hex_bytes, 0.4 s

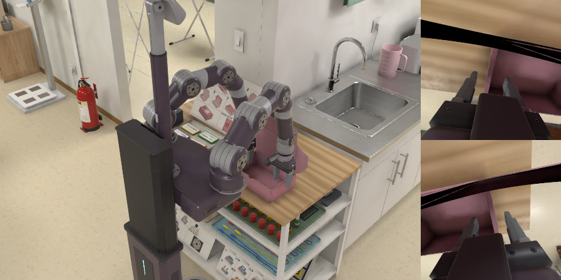R 297 1310 1597, 0 100 0, 66 0 -75, 60. L 144 1312 1769, 0 100 1, 67 1 -75, 60. Base. Camera 1393, -1 57 82, 100 1 0

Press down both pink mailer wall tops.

7EB7F47188008008005C77DF80770A8008008005C8800800800
